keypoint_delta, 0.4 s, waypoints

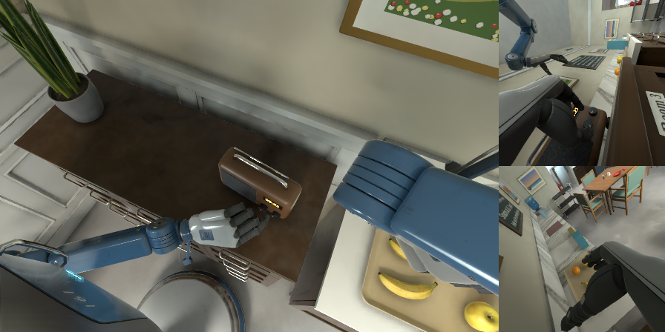R 378 413 126, 69 52 50, 37 34 -86, 136, tips 21 -16 175, 30 148 177, 6 149 178, -18 150 173, -40 147 146. L 32 779 233, 76 34 55, -62 64 45, 29, tips 21 -32 176, 22 -101 178, 9 -62 105, -14 -57 93, -30 -55 84. Camera 1795, 1 89 46, 100 -1 0

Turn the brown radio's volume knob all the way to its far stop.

R500500499500499500500500500 L509504517504495496496504501t501496500i500507500m500500500r500500499l500500500
